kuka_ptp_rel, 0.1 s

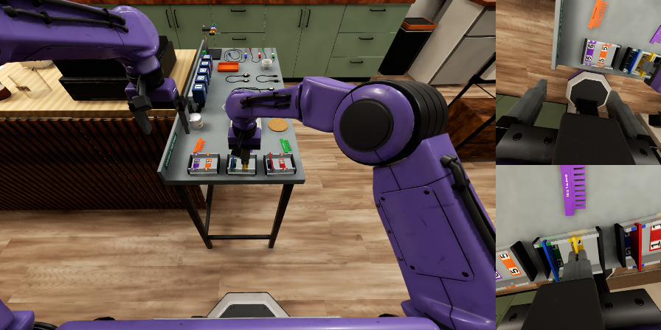R joints 126 -13 28 69 1 -69 58, 558 5 39, 0 0 -100, -4 -100 0, 3. L joints 157 4 10 89 15 -81 33, 529 206 205, 0 0 -100, 0 -100 0, 94. Torso joints 692. Camera 126 -1 551, 62 -1 -78, -1 -100 0

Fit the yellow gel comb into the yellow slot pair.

R: GRIP(0.0)
